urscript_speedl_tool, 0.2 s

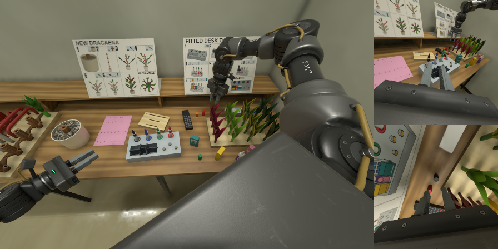R 160 534 595, -6 100 -5, 66 0 -75, 29. L -354 462 218, 60 21 77, 79 0 -61, 19. Base. Head -32 52. Camera 658, 0 79 62, 100 0 0

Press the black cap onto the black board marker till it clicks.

speedl(in_tool([0.022, 0.013, 0.086, -0.02, 0.01, -0.03]), a=5) # right
rq_move(188) # right
speedl(in_tool([0.000, 0.000, 0.000, 0.00, 0.00, 0.00]), a=5) # left
rq_move(212) # left
set_base([0.000, 0.000, 0.00])
set_head([0.00, 0.00])
